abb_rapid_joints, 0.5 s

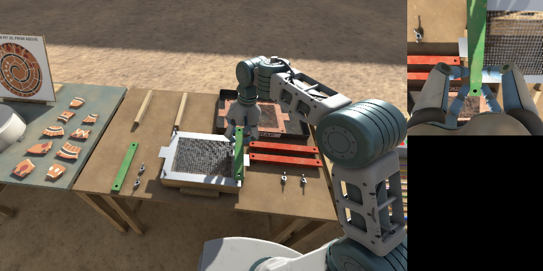R joints 63 -99 33 73 -1 75 -12, 505 118 128, -1 0 -100, 67 74 -1, 41, tips 0 -29 157, 32 0 157, 0 31 156, -30 0 157. Torso joints 520. Base. Head 9 50. Camera 17 176 688, 63 10 -77, 16 -99 0
MoveAbsJ [63.3,-98.9,32.8,73.1,-0.5,74.6,-11.9], vmax, fine, tool0;
g_MoveTo 40.9;
Set_thumb [0.0,-29.4,156.9];
Set_index [31.5,0.0,156.5];
Set_middle [0.0,30.5,156.5];
Set_ring [-30.5,0.0,156.5];
Set_torso [520.4];
Set_base [0.0,0.0,0.0];
Set_head [9.0,50.0];

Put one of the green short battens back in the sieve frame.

MoveAbsJ [63.6,-99.2,34.4,74.3,0.0,71.2,-12.4], vmax, fine, tool0;
g_MoveTo 26.0;
Set_thumb [0.0,-16.7,152.0];
Set_index [11.2,0.0,148.5];
Set_middle [0.0,10.6,147.8];
Set_ring [-10.7,0.0,148.3];
